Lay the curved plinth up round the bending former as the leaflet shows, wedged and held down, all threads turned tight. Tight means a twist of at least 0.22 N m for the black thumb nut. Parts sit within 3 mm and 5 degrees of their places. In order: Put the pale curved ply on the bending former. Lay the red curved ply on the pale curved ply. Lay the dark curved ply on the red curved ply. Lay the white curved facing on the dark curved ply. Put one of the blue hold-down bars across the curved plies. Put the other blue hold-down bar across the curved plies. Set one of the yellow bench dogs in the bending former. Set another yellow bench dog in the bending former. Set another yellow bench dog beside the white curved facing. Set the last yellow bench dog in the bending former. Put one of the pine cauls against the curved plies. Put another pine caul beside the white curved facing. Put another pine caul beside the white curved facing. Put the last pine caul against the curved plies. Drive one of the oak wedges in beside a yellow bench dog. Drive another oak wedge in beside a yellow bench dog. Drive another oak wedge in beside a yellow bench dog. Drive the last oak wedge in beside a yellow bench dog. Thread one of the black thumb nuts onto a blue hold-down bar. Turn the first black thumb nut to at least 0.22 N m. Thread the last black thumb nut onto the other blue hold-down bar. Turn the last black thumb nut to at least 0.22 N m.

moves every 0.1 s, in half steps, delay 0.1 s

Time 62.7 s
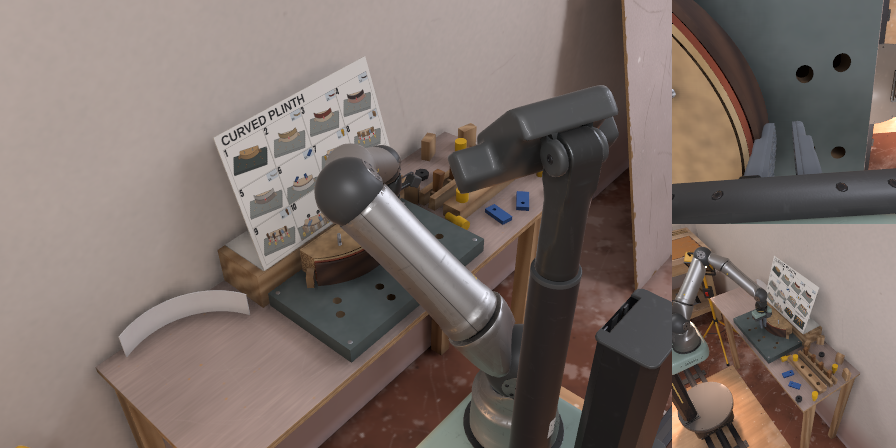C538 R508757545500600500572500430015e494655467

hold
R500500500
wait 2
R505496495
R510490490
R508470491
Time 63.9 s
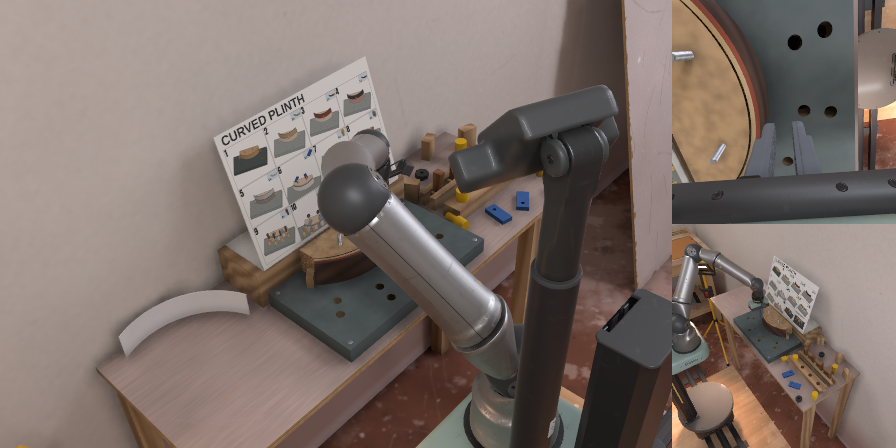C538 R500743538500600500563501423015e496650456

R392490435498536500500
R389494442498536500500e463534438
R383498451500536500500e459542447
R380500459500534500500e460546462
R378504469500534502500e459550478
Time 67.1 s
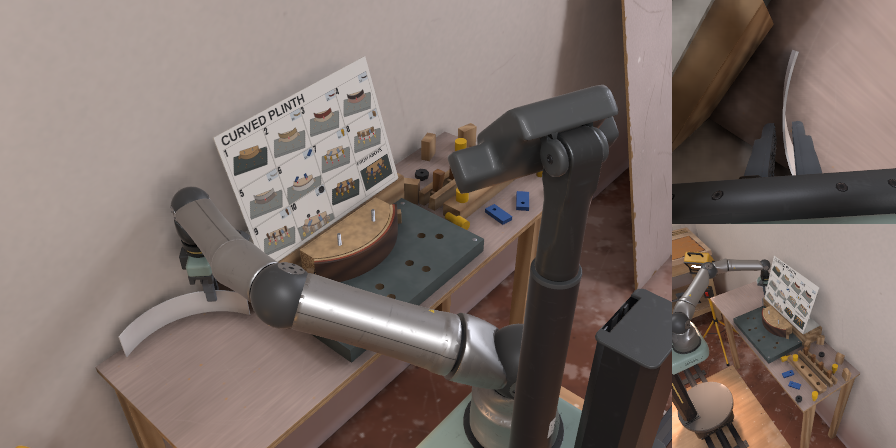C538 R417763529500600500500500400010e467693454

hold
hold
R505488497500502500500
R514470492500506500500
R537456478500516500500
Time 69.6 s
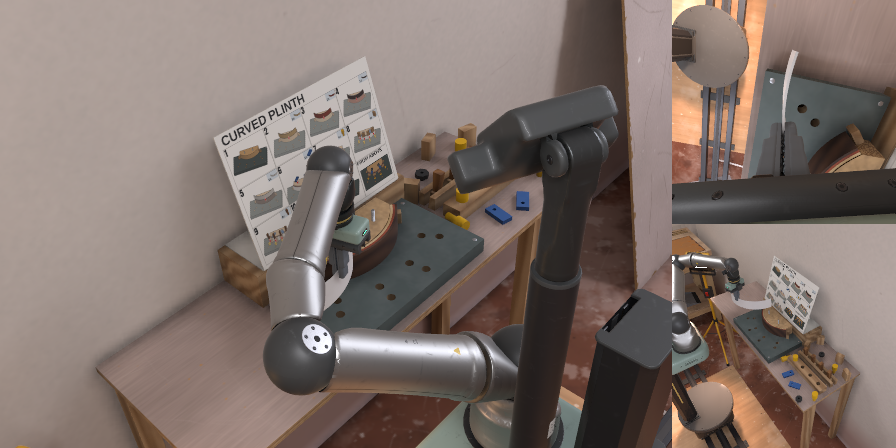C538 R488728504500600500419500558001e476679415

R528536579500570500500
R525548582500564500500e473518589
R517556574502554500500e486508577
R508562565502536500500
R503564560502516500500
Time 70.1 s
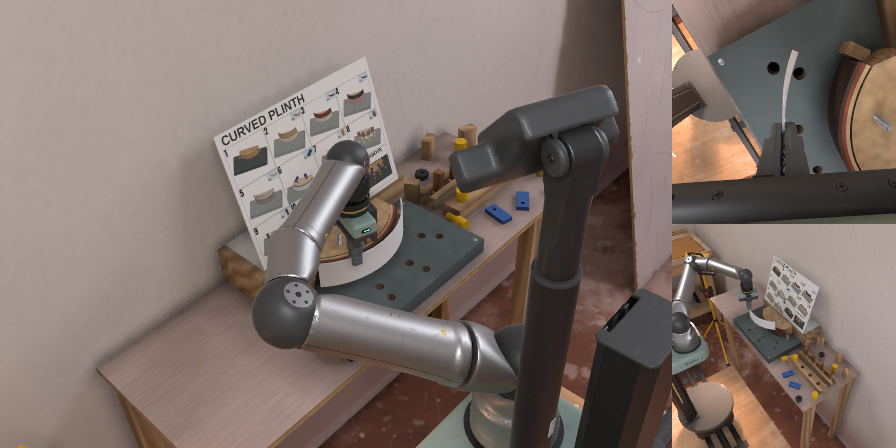C538 R493741525501600500461501592001e470683437

R500558553
R501544539
R499528524e502500523
hold
hold
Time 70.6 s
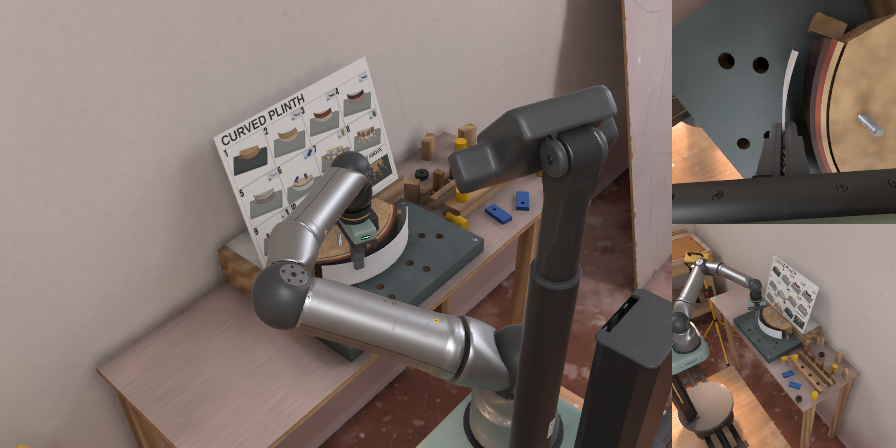C538 R494752534500600500463500593001e469686447

hold
R500500500
R500504502
R497510504
R495512503
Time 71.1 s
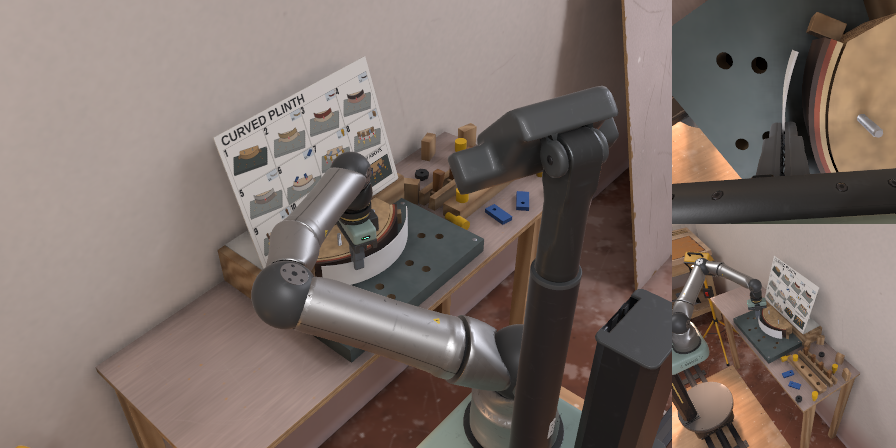C538 R494752534500600500463500593001e469686447

R496510501
R498506502
hold
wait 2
R500502500500500500514
hold
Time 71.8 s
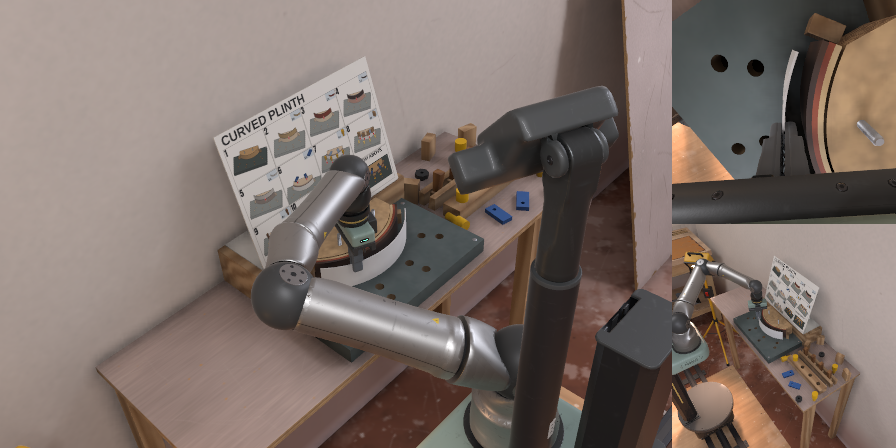C538 R493754535500600500463500593001e469687448

hold
hold
R500488500
R500466500
R515460505500490500500
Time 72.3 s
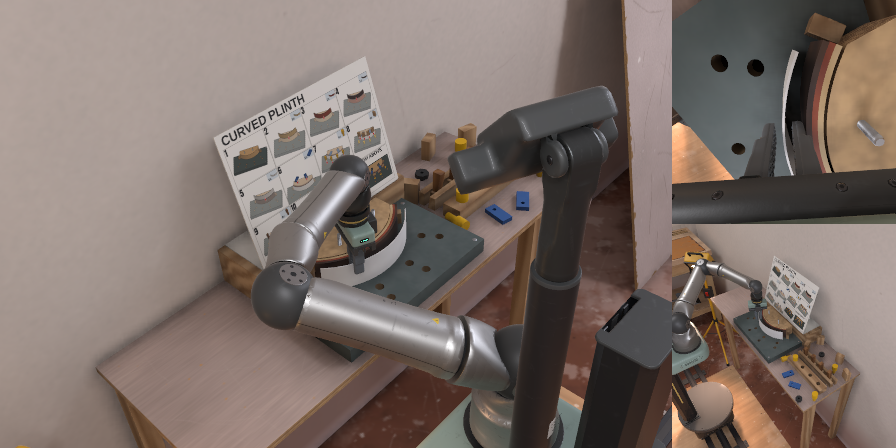C538 R493752535500600500463500593015e469685447

R542474512500474500500
R559490519500466500500
R562496518500464500500e515476537
R558504517500464500500e515482539
R556516517498466500500e515484539
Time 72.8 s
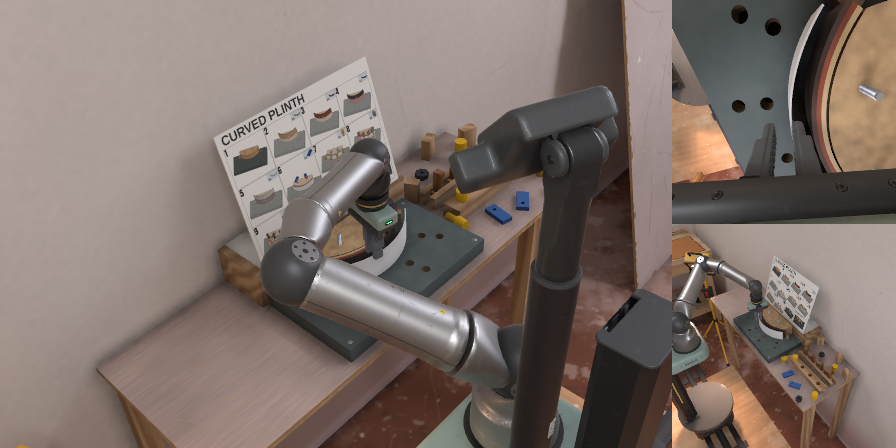C538 R505747538500600501439500579015e474678455

R542530514498474500500e510496534
R519544508e498512522
R499542506
R486524512
R481508517
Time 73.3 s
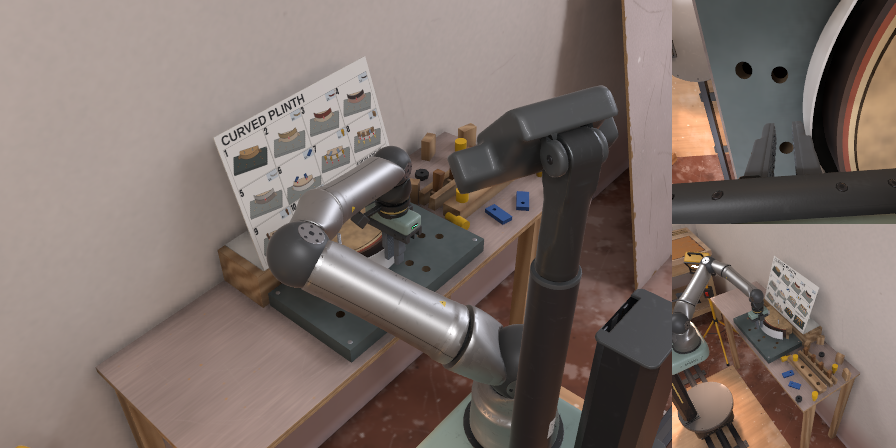C538 R512756541500600499428500570015e474680462

R481502517
R487500514
R492500509
R495500505
hold
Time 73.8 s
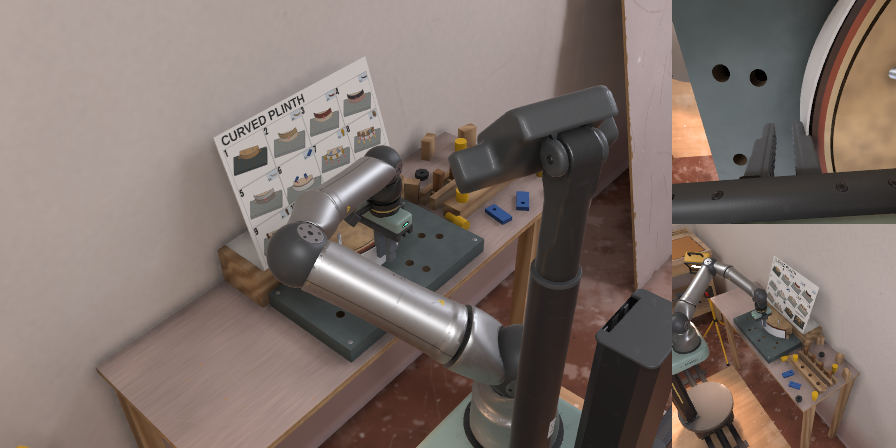C538 R508757545500600500428500570015e474681463

hold
hold
R505496495
R510492490
R508480491
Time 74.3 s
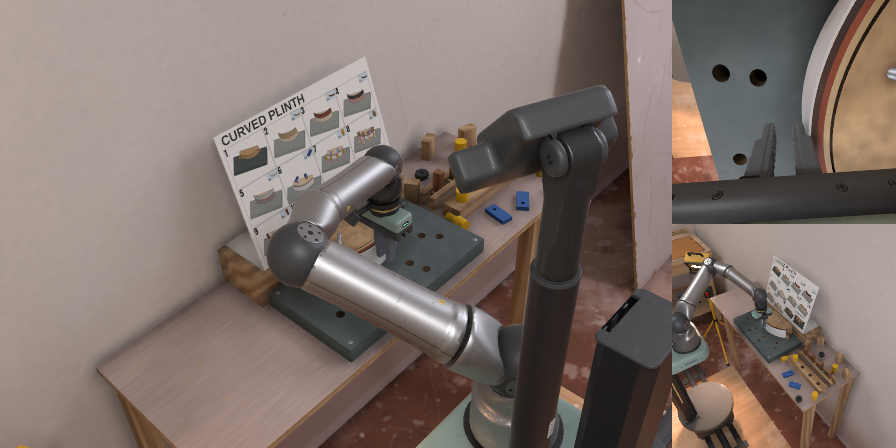C538 R509756544500600500428500570015e474680462

R505470493
R509466483
R516470470
R516482468e499490471
R513494474
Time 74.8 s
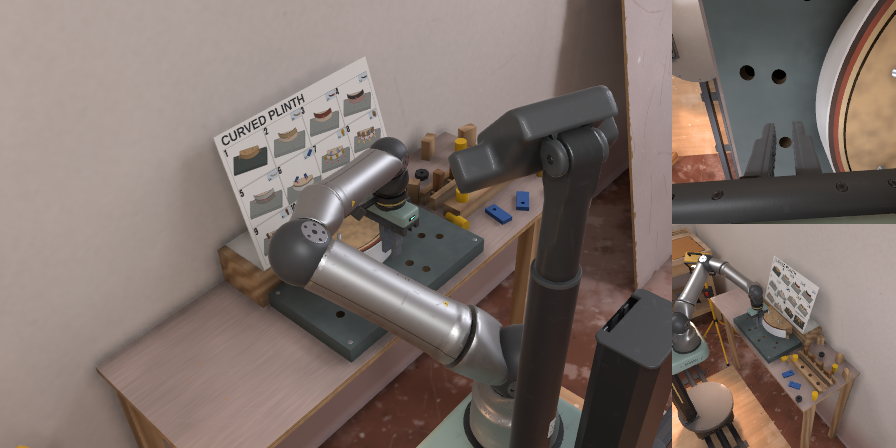C538 R512748538500600500428500570015e476675457

hold
R503500496
hold
hold
hold
B500496500
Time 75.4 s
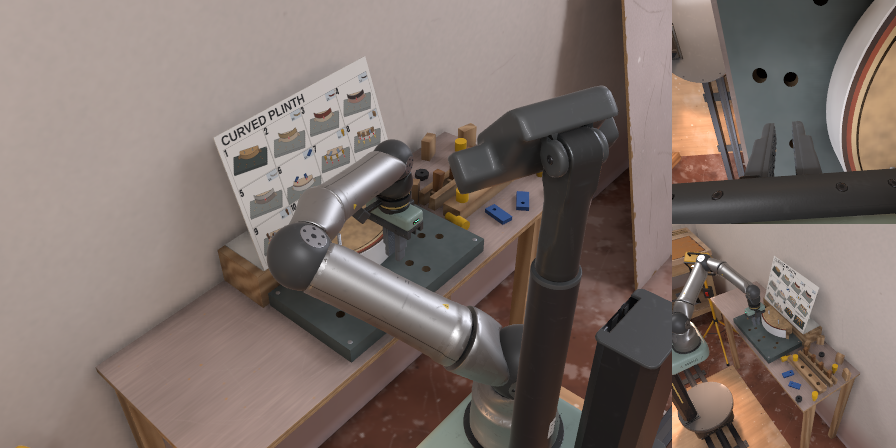C538 R513748537500600500428500570015e475675456

B500488500
B500478500
B500469500
B500462500
B500455500
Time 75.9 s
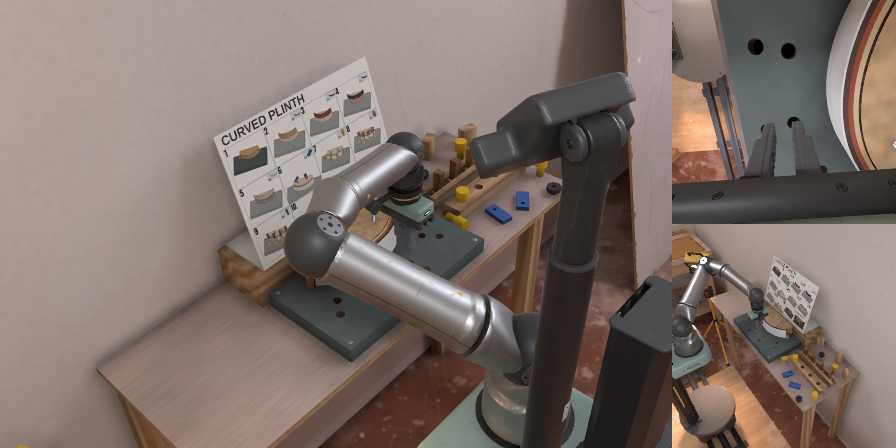C538 R522748546500600500428500570015e485675465

B500449500
B500443499
B500439499
B500435500
B500432500
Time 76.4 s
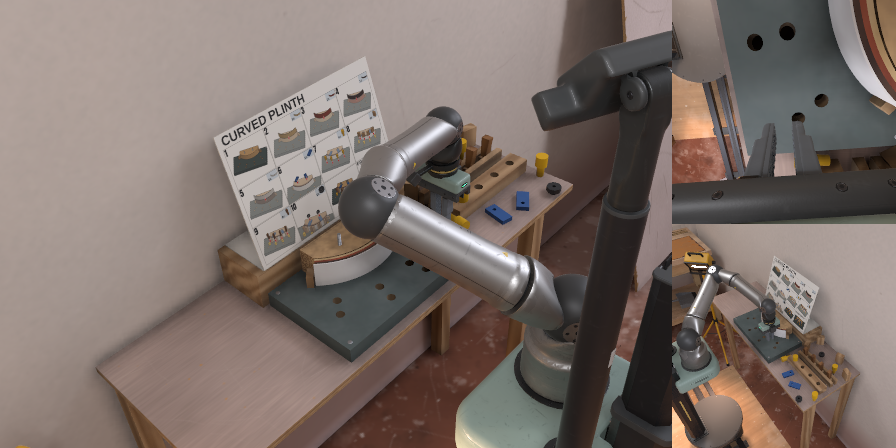C538 R544748569500600500428500570015e507675488

B500431500
B500431500
B500433500
B500435500
B500438499
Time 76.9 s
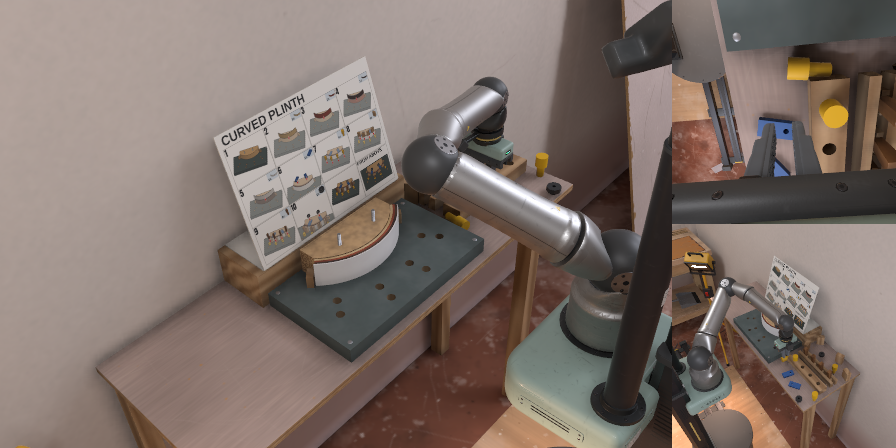C538 R571748596500600500428500570015e533675515

B500441499
B500447500
B500453500
B500460500
B500468500
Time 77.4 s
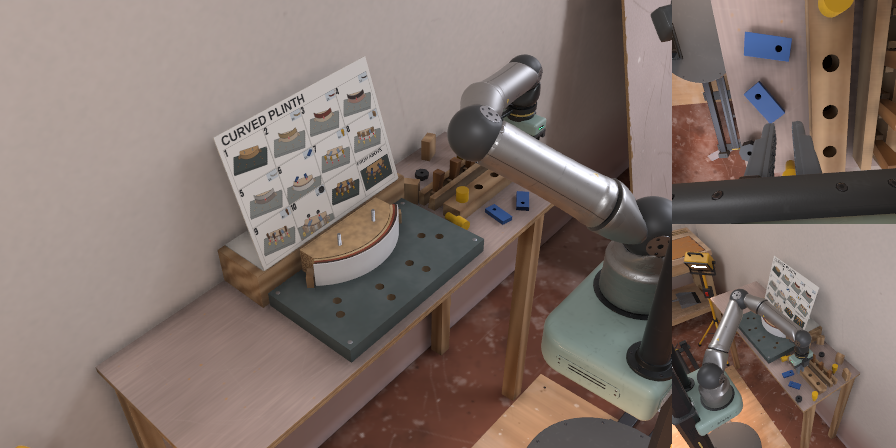C538 R591748616500600499429500570015e553675536

B500476500
B500484500
hold
hold
hold
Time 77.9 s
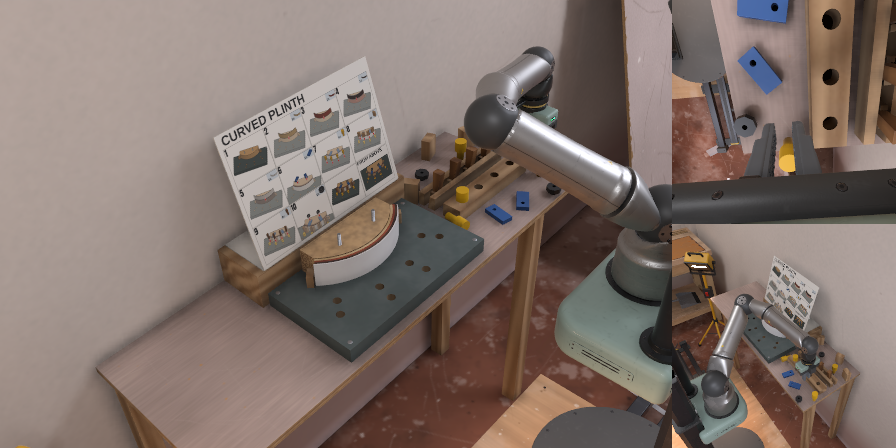C538 R596748621500600500428500570015e558675541

hold
hold
hold
R497482495500490500523
R490464488500476500500
R477470471500454500500
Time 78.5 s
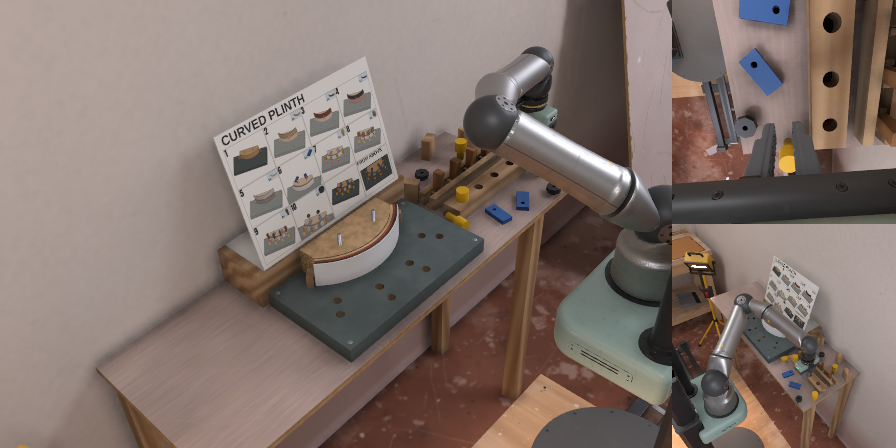C538 R595746621500600500425500566036e559672538

R463488456500434500500e513470439
R455504447500422500500e515472434
R454522444500416500500e520472437
R459550449500416500500e518478450
R462570454500420500500e512488468
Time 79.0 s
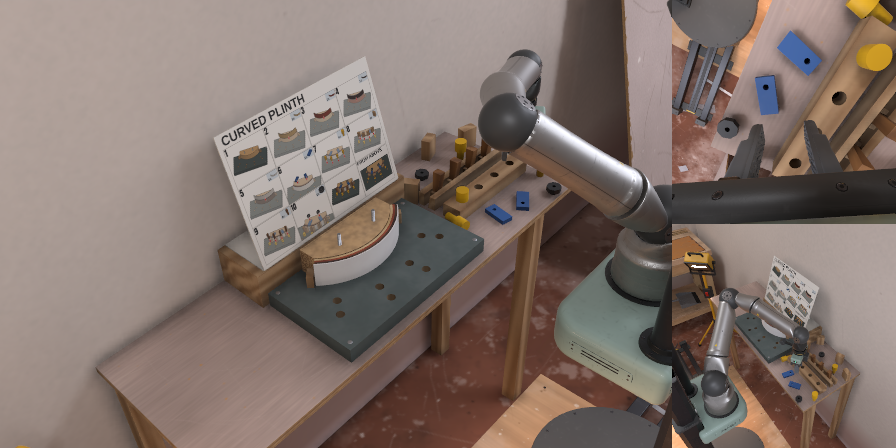C538 R585747608500600500400500504038e564665522

R465576459500428500500e506494481
R469572462500438500500e502498488
R477556471500454500500e501500494
R485536481500470500500e500502498
R494518491500486502500e500502500
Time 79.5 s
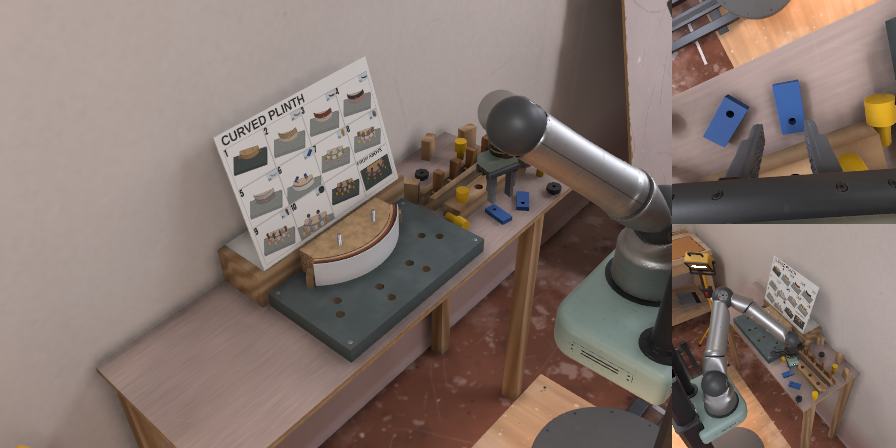C538 R577764599500600500413500451038e564664519

hold
R500500502500500500500
hold
R500502500
R500510500
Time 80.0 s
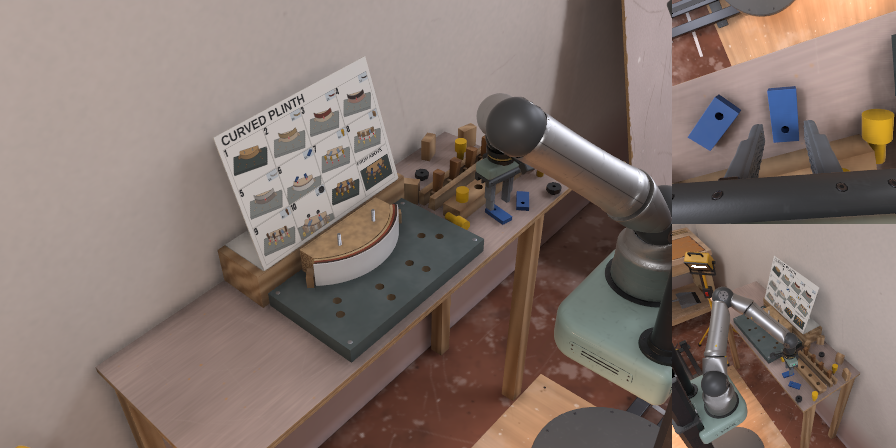C538 R576766598500600500416500445038e564665519

R500520500
R500528502
R500528500
R498522500
R500514500
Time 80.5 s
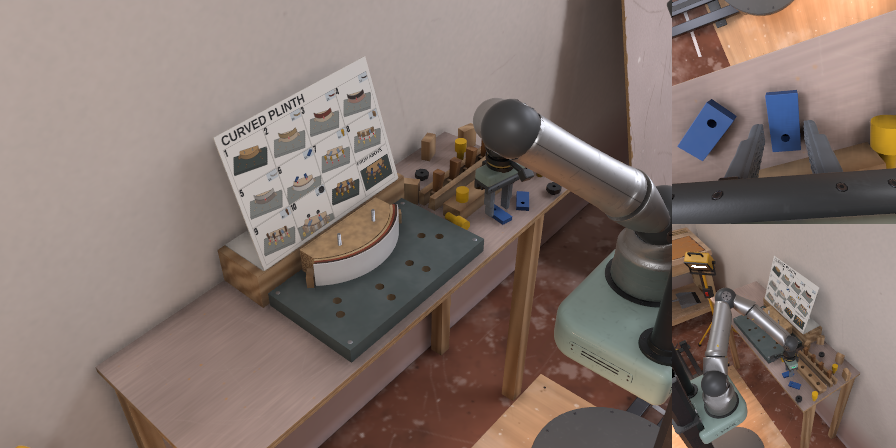C538 R576772598500600500416500445038e562667522

hold
R500502500
hold
hold
R500500500500500500462
hold
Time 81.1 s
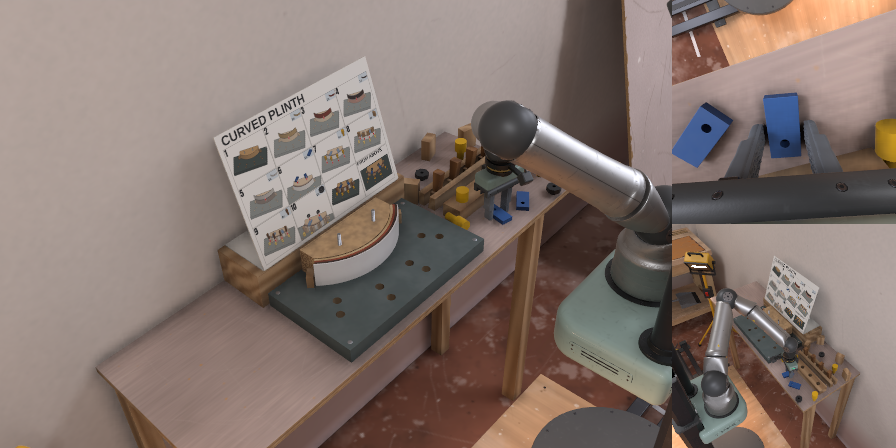C538 R576774598500600500416500445038e562668522

hold
hold
R500496500
R496478497
R489458494
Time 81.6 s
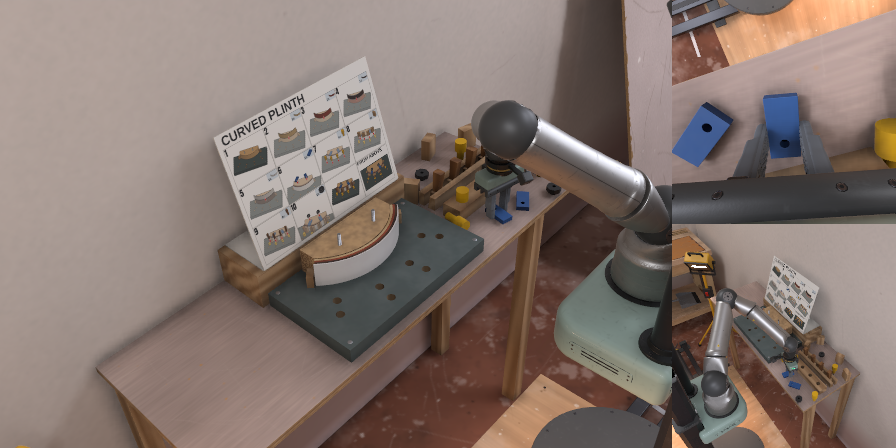C538 R575772598500600500416500445029e563667521

R465444481500502500500
R439438468500504500500
R427432458500506500500
R421430457500506500500e517498432
R419430456500504500500e515502440
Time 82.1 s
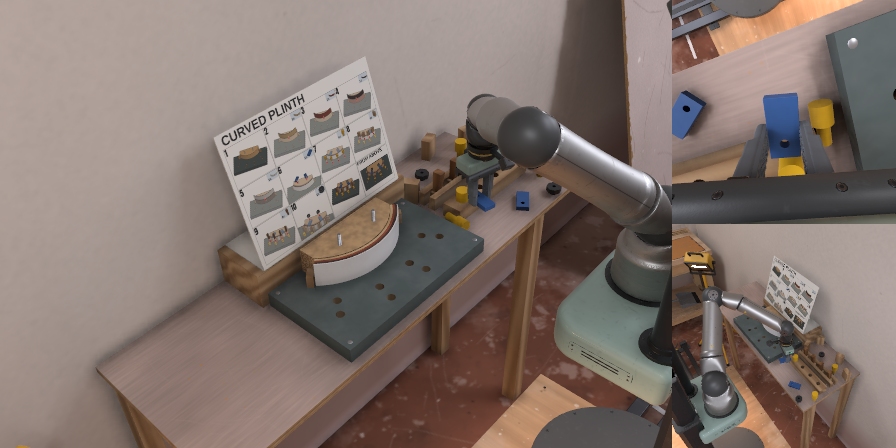C538 R560754589500600501414500449029e568663505

R417432454498504500500e516502450
R417434454498506500500
R413440453500506500500
R410448450500506500500
R406458448500506502500
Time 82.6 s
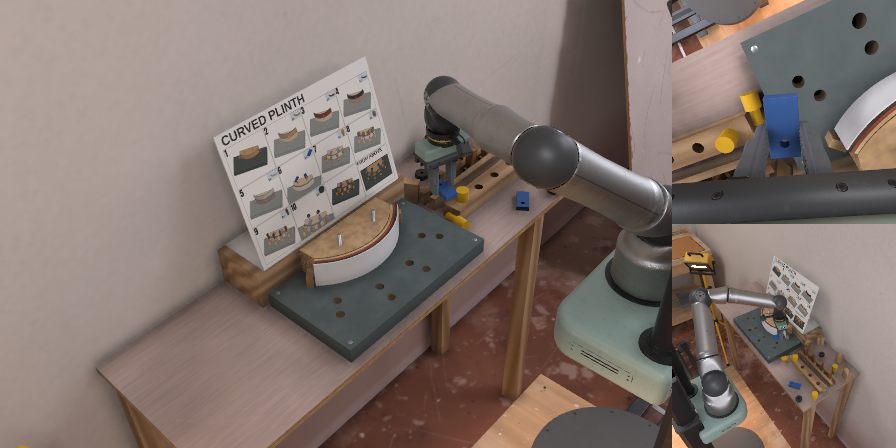C538 R536737576501600501412501453029e571665493

R402470447500506502500e489524484
R401480445498506500500e479532490
R399492444498506500500
R398500446500508502500
R397506444500508502500
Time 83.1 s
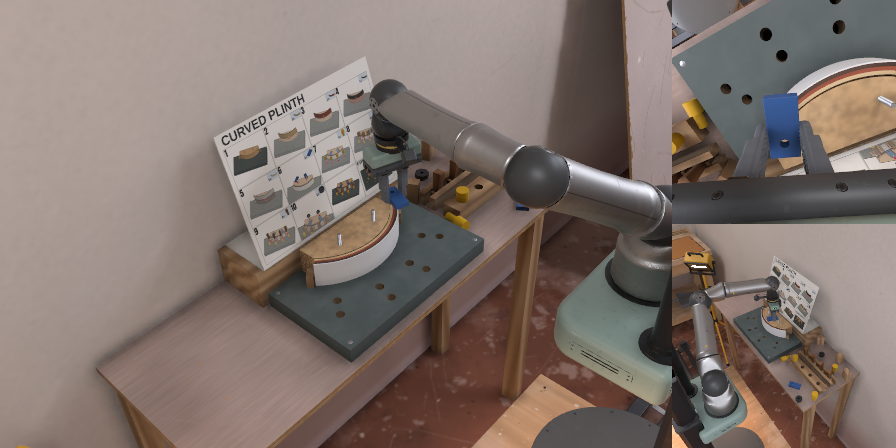C538 R508732561501600500409501459029e566673491

R399510444500506502500
R411522453500504502500
R428534462
R448536474500502502500
R470532484
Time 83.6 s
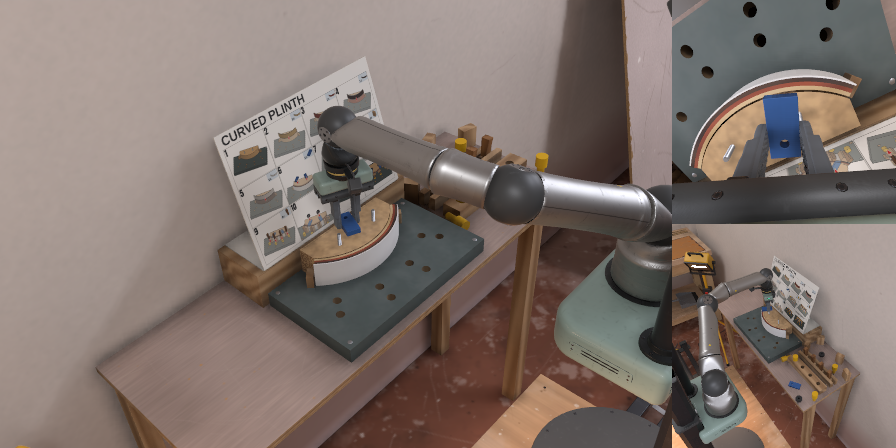C538 R487738549501600501407501463029e559683494

R487518493
R496506499
hold
hold
R500504500
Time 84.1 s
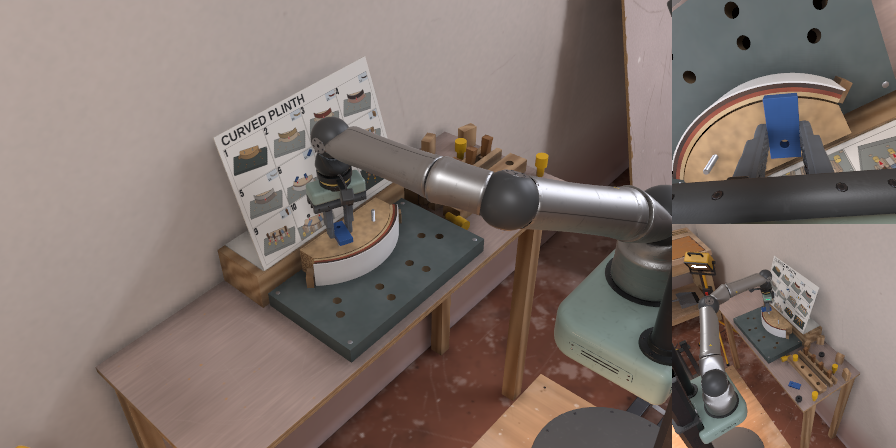C538 R485741548500600500407500463029e558684494

R500510502
R500512500
R502514500
R502520500
R500526500
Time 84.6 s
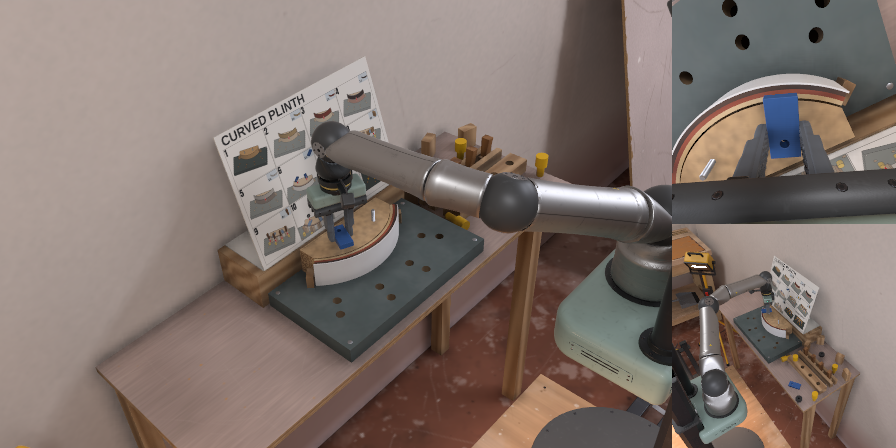C538 R485744548500600500407500463029e558685494

R500526500
R500522500
R500516500
R500510500
R500506500
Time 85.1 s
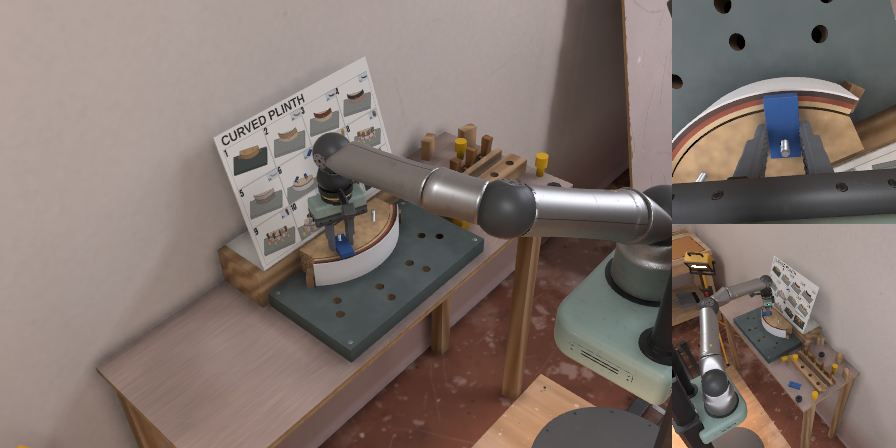C538 R485750548500600500407500463029e557688493

hold
hold
R500502500500500500510
hold
hold
hold
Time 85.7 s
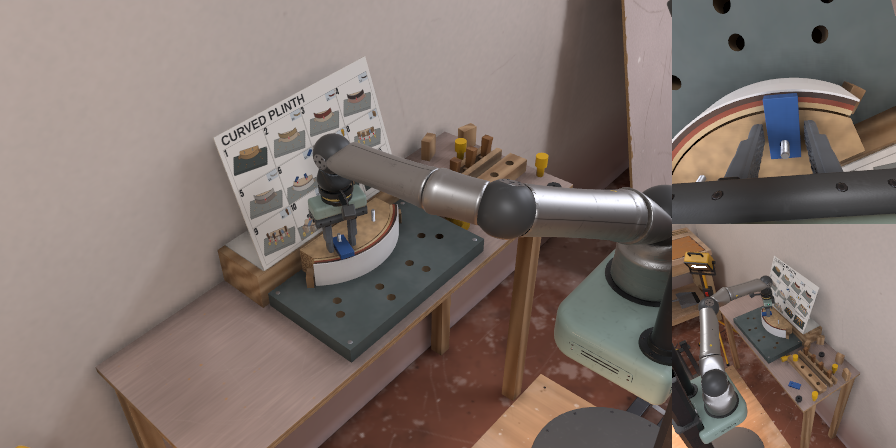C538 R485750548500600500407500463039e557688493

R500486502
R500464502500498500500
R515446509500488500500
R541440522500472500500
R569452535500456500500e530452489
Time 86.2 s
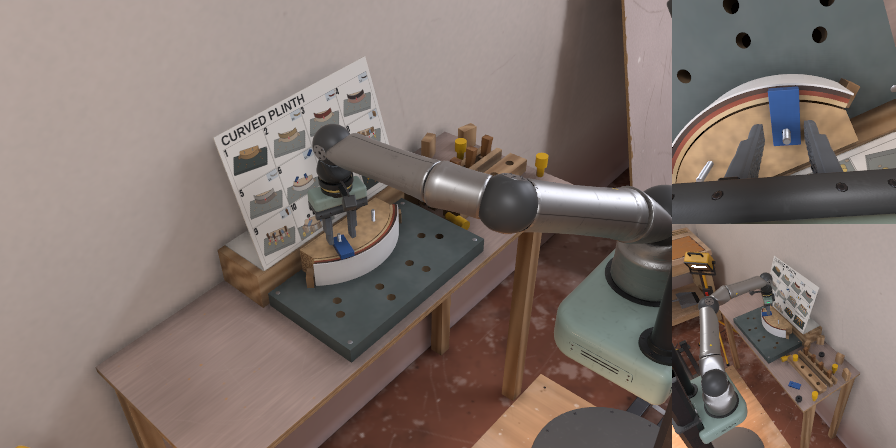C538 R486743549500600500409500459039e558684494

R590476550500440500500
R601492556500430498500
R605494558500428498500
R605498557500428498500
R607502557500430498500
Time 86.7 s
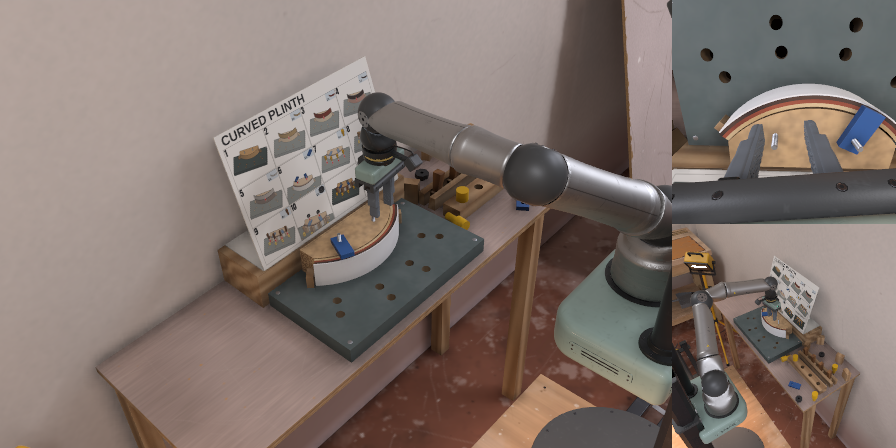C538 R510736562500600500445500417039e568669493

R605508558500430498500
R605514558502430500500e540444534
R603522556502430500500e537448540
R601528556500430498500e537450552
R599534557500430498500e535456562
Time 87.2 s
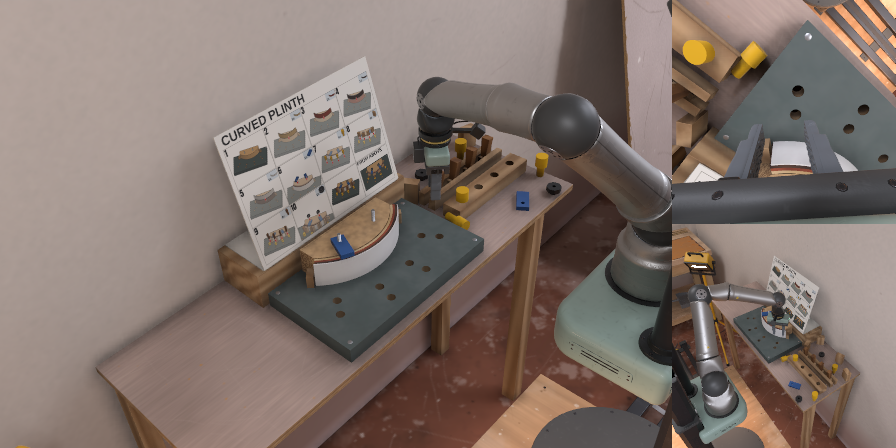C538 R542740579499600500515500401039e582649505

R599540555500430498500
R598544553502430500500
R594548552502432500500
R594550552500434498500
R592552552500436498500
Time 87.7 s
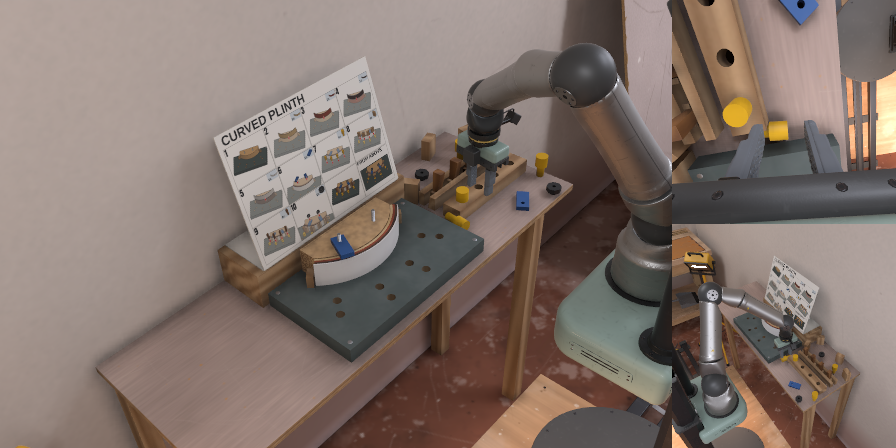C538 R569752594500600500572500431039e590641525

R588552549500438500500
R581546544502442500500
R566538537502454500500
R548526525500468500500
R528514515500480500500e512500531
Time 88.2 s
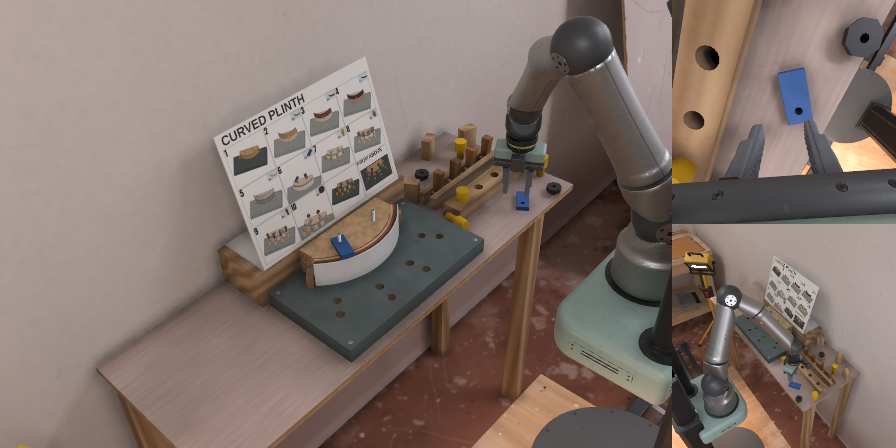C538 R591765606500600500597500475039e594641544

R511506506e512498514
hold
hold
hold
R500510500
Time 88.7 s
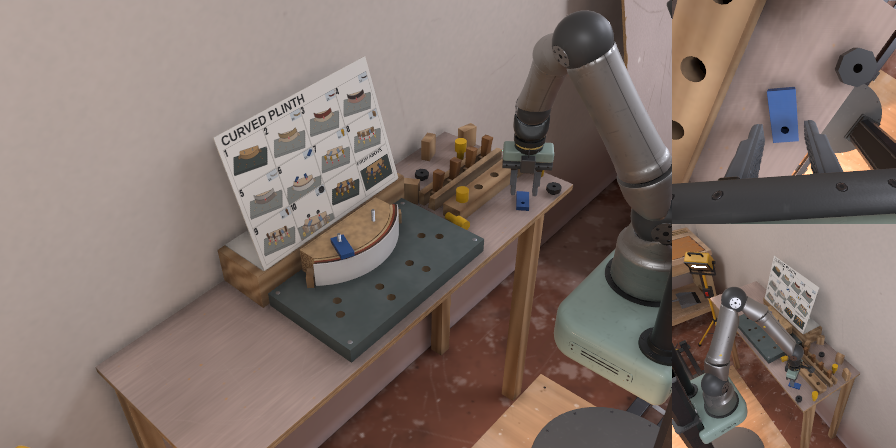C538 R593766607500600500598500481039e595641546

R498522500e499506518
R498530500e501506527
R500528500e501506527
R500522500e502504521
R500514498e504502513
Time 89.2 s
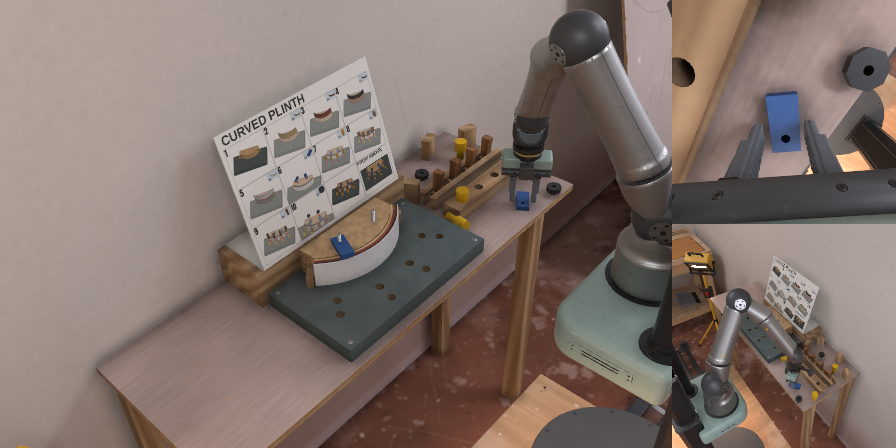C538 R593772607500600500598500481039e595642552

Re501500506
R500502500
hold
hold
R500500500500500500461
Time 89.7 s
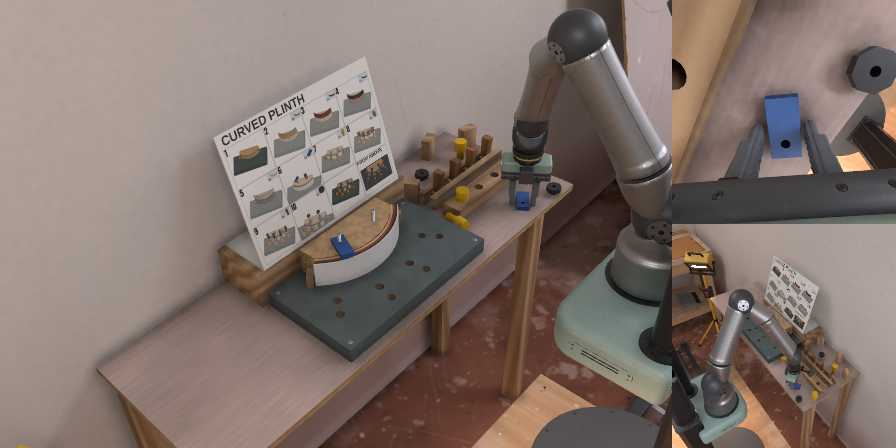C538 R593774607500600500598500481039e595642553

hold
hold
hold
R500496500
R496476497500504498500
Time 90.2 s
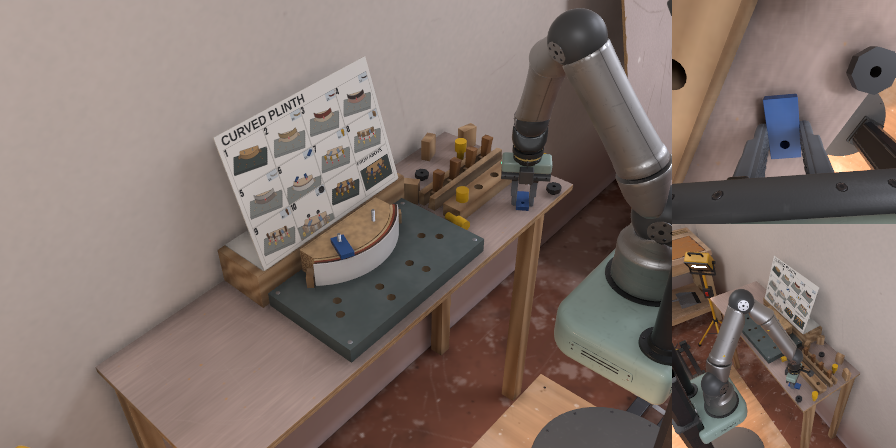C538 R593774607500600500598500481029e595642553

R487454493500510500500e503486454
R461440482500524500500
R434432471500536500500
R419426464500546500500
R416424462500550500500
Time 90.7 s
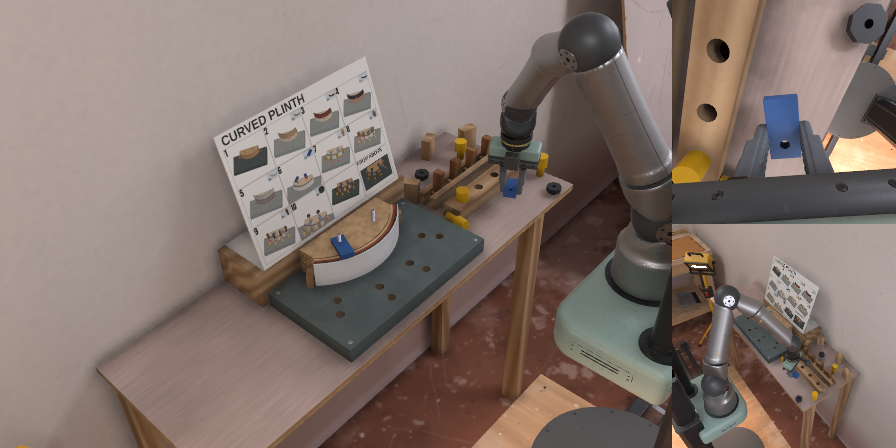C538 R580757601500600500590500456029e596638535

R414424461498552500500
R412424461498554500500
R408430460500558500500
R402440457500562500500
R397454454498564500500
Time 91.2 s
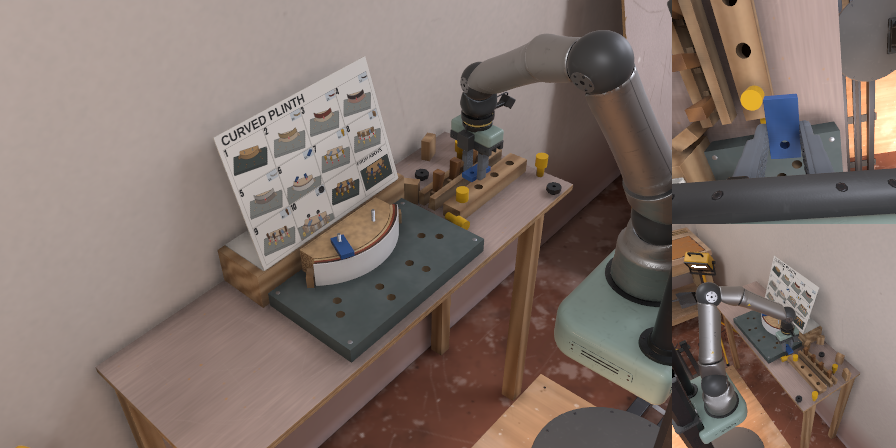C538 R555737590500600500555500416029e594639518

R393466453498564500500
R389482451500562500500
R387494450500562502500
R387502450500564502500
R391508453500564502500
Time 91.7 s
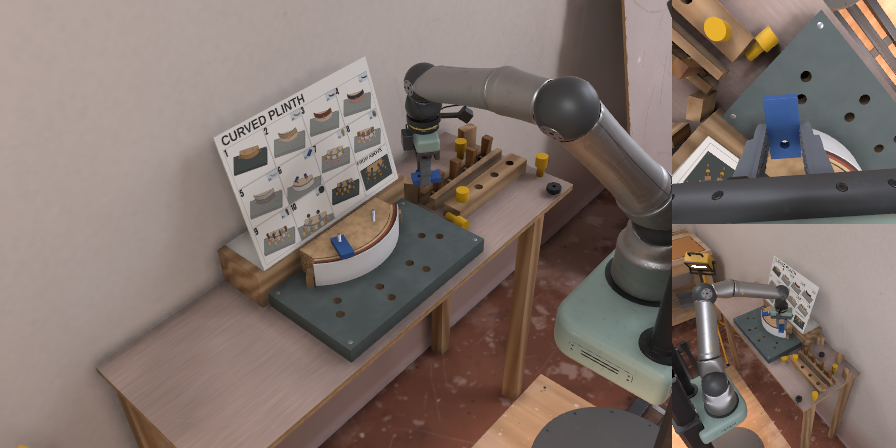C538 R525732576500600500497500400029e577653505

R400522457500552502500
R415534464500536502500
R441538477500522502500
R466534485498512500500
R487518495
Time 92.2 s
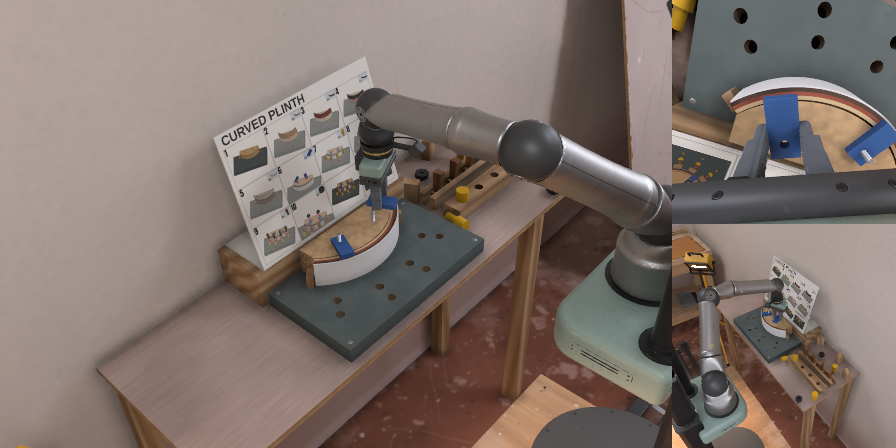C538 R505740568500600500466500406029e566667502

R496506499500502502500
hold
hold
R502504502
R502508500
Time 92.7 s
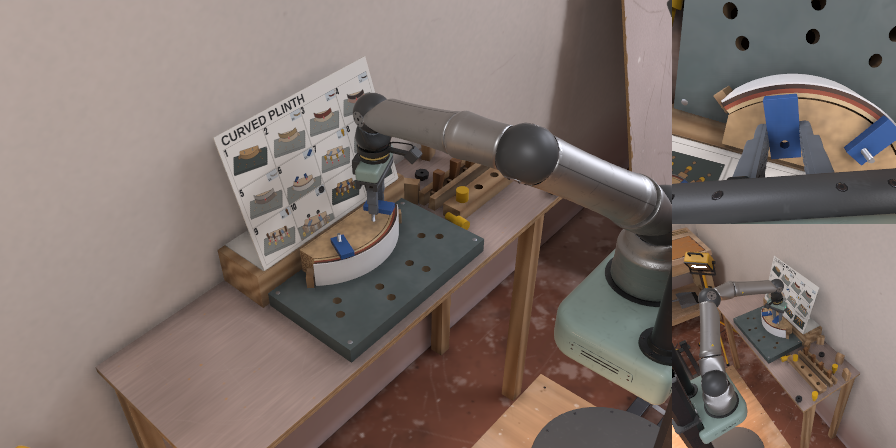C538 R505741568499600500465500406029e566667502

R500512500
R500514500
R500520502
R500526500
R500526500
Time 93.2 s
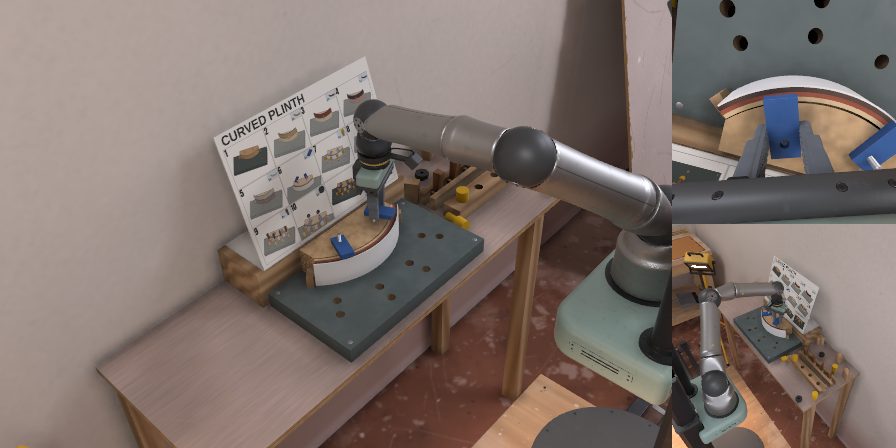C538 R505746568500600500465500406029e564669502

R500522500
R500516500
R500510500
R500504500
hold
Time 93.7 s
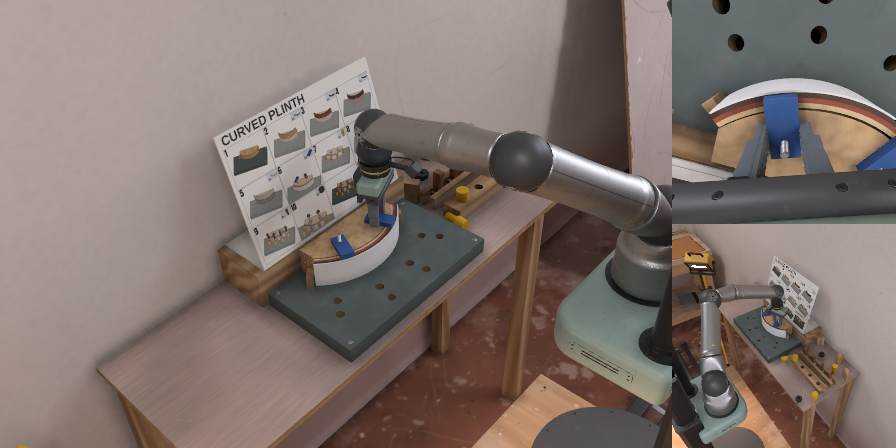C538 R505750568500600500465500406029e564670502

hold
R500500500500500500510
hold
hold
hold
R500486500
